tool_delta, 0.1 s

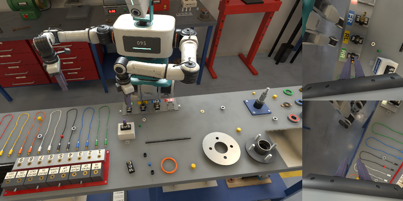R -497 655 737, 0 100 0, 33 0 -94, 34. L -148 736 670, 0 100 0, 47 0 -88, 13. Base. Camera 797, -2 73 68, 100 3 0

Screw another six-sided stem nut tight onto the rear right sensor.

R500500500 L500500500500500540487 B500500500
